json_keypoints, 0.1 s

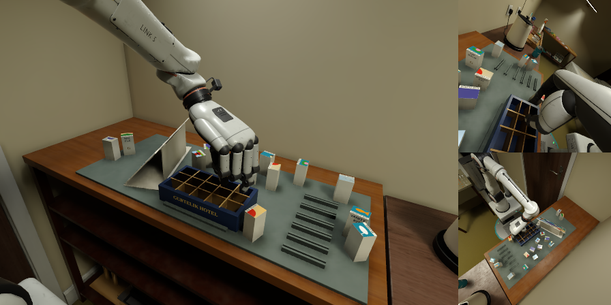R 523 -68 105, -2 -8 -100, -15 -99 8, 18, tips 22 38 177, 22 95 178, 9 60 103, -14 56 93, -31 57 83. Base. Camera 80 -277 436, 79 40 -46, 47 -88 5
{"arm": {"points": [526.1, -58.4, 225.0, 526.1, -49.2, 103.8, 520.4, -87.0, 107.0], "thumb": [21.5, 38.0, 176.7], "index": [21.8, 94.8, 178.3], "middle": [9.3, 60.4, 103.4], "ring": [-14.0, 56.4, 92.8], "little": [-30.9, 56.6, 83.3]}, "base": [0.0, 0.0, 0.000]}

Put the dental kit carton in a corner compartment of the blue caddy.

{"arm": {"points": [506.3, -100.9, 231.7, 508.6, -84.6, 111.0, 499.2, -125.2, 112.6], "thumb": [21.6, 35.5, 176.4], "index": [21.5, 97.0, 178.3], "middle": [8.3, 61.4, 105.4], "ring": [-13.9, 57.5, 94.0], "little": [-30.0, 55.7, 84.0]}, "base": [0.0, -0.1, 0.000]}
